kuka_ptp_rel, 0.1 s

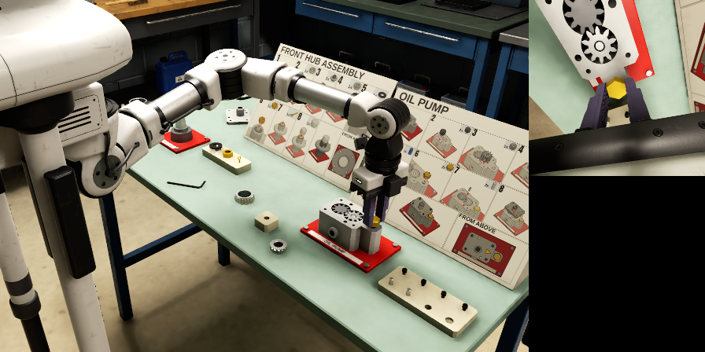R joints -8 102 93 92 79 86 -160, 670 -339 93, 0 0 -100, 97 -24 0, 23. Torso joints 632. Base. Camera -131 -783 717, 62 59 -51, 69 -72 1

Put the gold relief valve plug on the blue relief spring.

PTP_REL {A1 0.01, A2 -0.07, A3 0.08, A4 -0.05, A5 0.07, A6 -0.05, A7 0.05}
GRIP(0.0)
